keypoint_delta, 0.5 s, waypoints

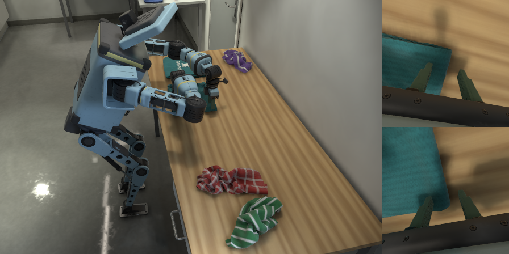R -62 1063 1442, 1 100 0, 21 0 -98, 51. L 122 1058 1482, 1 100 0, 21 0 -98, 51. Base. Camera 1893, 0 64 77, 100 0 0

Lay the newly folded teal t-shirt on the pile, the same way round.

R499526508 L499527508 B500500500
